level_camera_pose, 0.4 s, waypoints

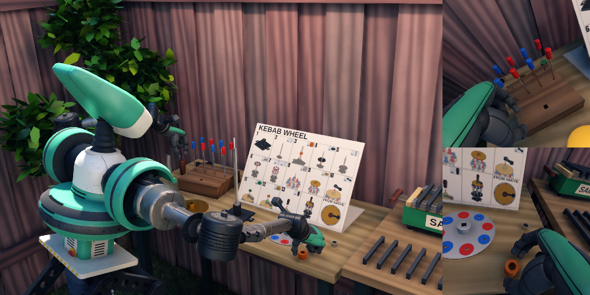R 219 857 1302, -17 93 33, 89 0 46, 40, tips 15 19 124, 24 74 125, 6 74 125, -10 40 66, -21 39 60. L -194 713 1810, 14 98 -10, -54 -1 -84, 13, tips 15 -27 124, 15 -67 125, 7 -43 74, -10 -40 66, -21 -39 60. Base. Camera 888, -2 36 93, 100 5 0
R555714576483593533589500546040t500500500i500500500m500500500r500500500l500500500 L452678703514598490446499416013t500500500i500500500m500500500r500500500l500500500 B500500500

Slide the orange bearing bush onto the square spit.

R555717576483593533589499546027t500506500i500492500m500492500l500500499
